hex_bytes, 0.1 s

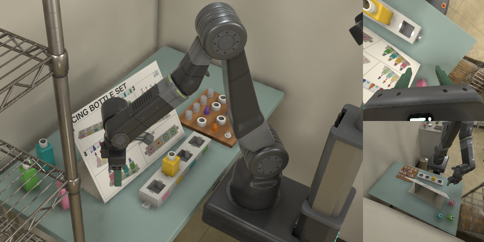R -118 1079 1001, 0 100 0, 8 0 -100, 62. Base. Camera 1242, 4 65 76, 100 -6 0

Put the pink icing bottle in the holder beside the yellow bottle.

6EF7E481C7F67F6733705800800800
